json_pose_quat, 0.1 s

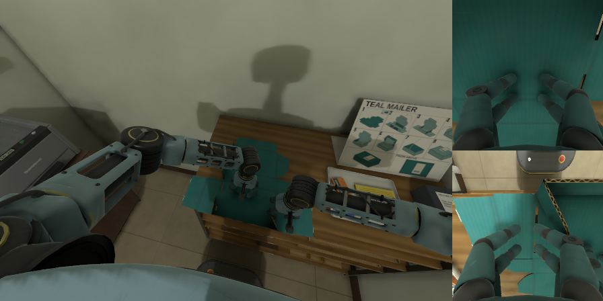R 375 -136 904, 10 0 -100, 0 100 0, 18, tips 18 -18 131, 19 17 131, -19 18 131, -19 -18 131. L 437 17 877, 0 0 -100, 1 100 0, 34, tips 19 26 131, 19 -25 131, -19 -25 131, -19 26 131. Base. Camera 123 17 1546, 59 14 -79, 23 -97 0
{"right": {"position": [0.375, -0.136, 0.904], "rotation": [0.050, -0.002, 0.999, 0.000], "gripper": 0.018, "thumb": [0.018, -0.018, 0.131], "index": [0.019, 0.017, 0.131], "middle": [-0.019, 0.018, 0.131], "ring": [-0.019, -0.018, 0.131]}, "left": {"position": [0.437, 0.017, 0.877], "rotation": [0.001, 0.003, 1.000, -0.001], "gripper": 0.034, "thumb": [0.019, 0.026, 0.131], "index": [0.019, -0.025, 0.131], "middle": [-0.019, -0.025, 0.131], "ring": [-0.019, 0.026, 0.131]}, "base": [0.000, 0.000, 0.000]}

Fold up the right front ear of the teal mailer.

{"right": {"position": [0.368, -0.099, 0.896], "rotation": [0.008, -0.002, 1.000, 0.001], "gripper": 0.022, "index": [0.019, 0.020, 0.132], "middle": [-0.019, 0.019, 0.131]}, "left": {"position": [0.436, 0.018, 0.868], "rotation": [-0.003, 0.002, 1.000, -0.003], "gripper": 0.041, "thumb": [0.018, 0.027, 0.132], "index": [0.019, -0.030, 0.132], "middle": [-0.019, -0.029, 0.132], "ring": [-0.019, 0.025, 0.132]}}
